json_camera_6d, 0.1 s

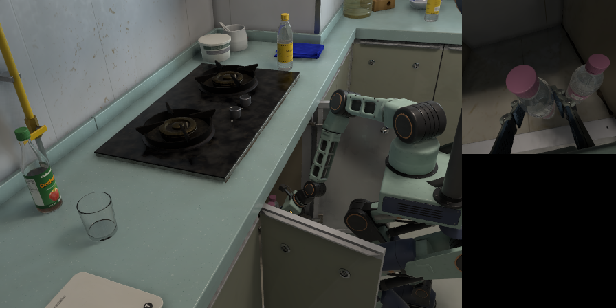R 171 289 1861, -55 55 63, 36 -53 77, 54. Camera 1512, -7 -84 -54
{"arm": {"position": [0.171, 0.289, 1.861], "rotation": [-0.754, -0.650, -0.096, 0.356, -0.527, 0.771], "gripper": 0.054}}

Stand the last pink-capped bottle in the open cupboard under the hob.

{"arm": {"position": [0.149, 0.315, 1.871], "rotation": [-0.762, -0.638, -0.114, 0.328, -0.531, 0.781], "gripper": 0.049}}
